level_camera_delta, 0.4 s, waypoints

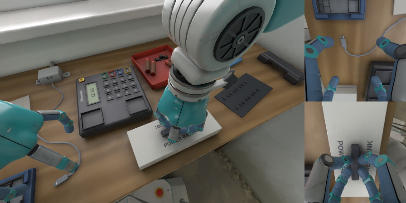R 52 267 129, 0 100 -2, -36 -1 -93, 16, tips 0 -14 121, 15 0 122, 0 15 122, -15 0 122. L -182 238 63, -1 100 0, -94 -1 35, 91, tips 0 52 123, 52 0 123, 0 -52 123, -52 0 123. Base. Head -7 53. Camera 312, 0 80 60, 100 0 0

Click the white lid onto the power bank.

R501504500500500500506t500496500i504500500m500504500r496500500 L500500501500500500501t500501500i500500500m500500500r500500500 B500500500
